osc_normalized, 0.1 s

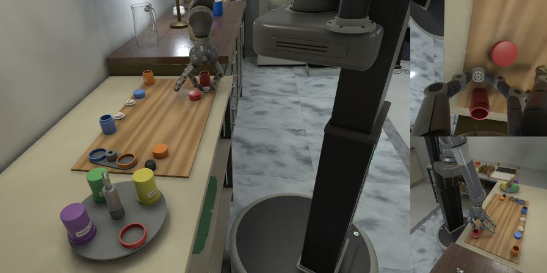R 491 -77 37, 0 0 -100, 81 58 0, 26, tips 0 -27 175, 30 120 161, 0 23 177, -30 119 162. Base. Camera -182 800 533, 52 -64 -56, -81 -58 -8

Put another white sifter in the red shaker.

[0.003, -0.006, 0.034, 0.000, 0.000, 0.000, 0.87, 0.000, 0.000, 0.000, 0.000, -0.015, 0.010, 0.000, -0.006, -0.002, 0.000, -0.008, 0.006, 0.000, 0.000, 0.000]
